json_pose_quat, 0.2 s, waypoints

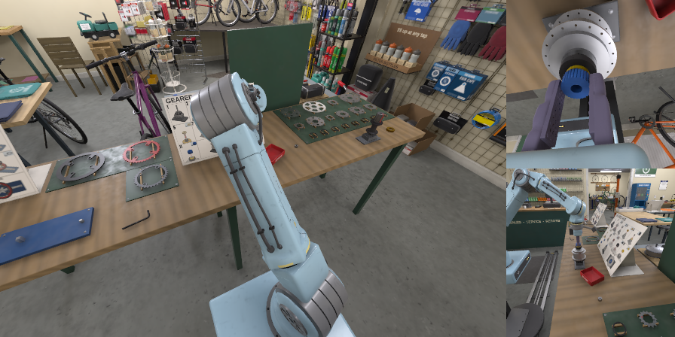R 580 -97 147, 0 0 -100, 0 -100 0, 26. Camera 14 151 641, 65 -29 -71, -41 -91 0
{"arm": {"position": [0.580, -0.097, 0.147], "rotation": [0.001, -1.000, -0.002, -0.002], "gripper": 0.026}}

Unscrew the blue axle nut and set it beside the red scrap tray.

{"arm": {"position": [0.586, -0.096, 0.146], "rotation": [0.001, -0.970, -0.244, -0.002], "gripper": 0.000}}
